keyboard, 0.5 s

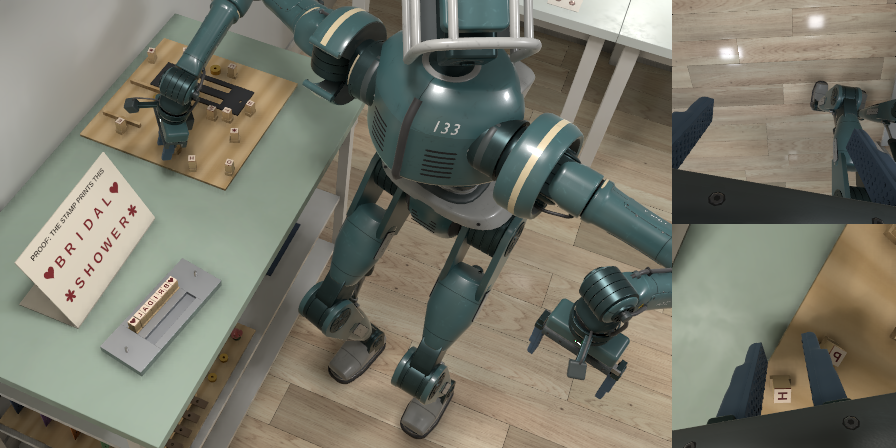R -305 1374 1256, -25 97 8, -32 -16 93, 30. L 417 1155 625, 0 100 0, -78 0 63, 110. Base. Camera 1456, 4 79 61, 100 -5 0

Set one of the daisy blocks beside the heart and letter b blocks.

R> a23 w137 k5 e13 j9
